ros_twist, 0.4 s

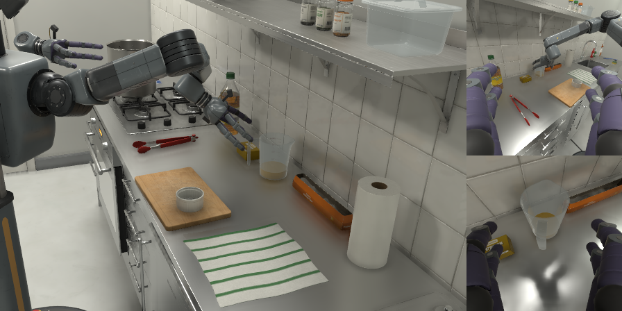R 564 -588 161, 28 -73 -63, -93 -36 0, 151, tips 22 -87 176, 22 87 176, -22 87 176, -22 -87 176. L 521 48 380, 7 -100 -7, -100 -7 5, 151, tips 22 88 176, 22 -88 176, -22 -88 176, -22 88 176. Camera -1006 -1145 837, 85 32 -42, 37 -93 3

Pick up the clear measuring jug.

right_twist: {linear: {x: 0.029, y: -0.079, z: -0.066}, angular: {x: 0.00, y: 0.00, z: 0.00}}
right_gripper: {position: 0.132}
right_thumb: {thumb_x: 0.000, thumb_y: 0.024, thumb_z: 0.001}
right_index: {index_x: 0.000, index_y: -0.027, index_z: 0.001}
right_middle: {middle_x: 0.000, middle_y: -0.027, middle_z: 0.001}
right_ring: {ring_x: 0.000, ring_y: 0.027, ring_z: 0.001}
left_twist: {linear: {x: 0.000, y: 0.000, z: 0.000}, angular: {x: 0.00, y: 0.00, z: 0.00}}
left_gripper: {position: 0.151}
left_thumb: {thumb_x: 0.000, thumb_y: 0.000, thumb_z: 0.000}
left_index: {index_x: 0.000, index_y: 0.000, index_z: 0.000}
left_middle: {middle_x: 0.000, middle_y: 0.000, middle_z: 0.000}
left_ring: {ring_x: 0.000, ring_y: 0.000, ring_z: 0.000}
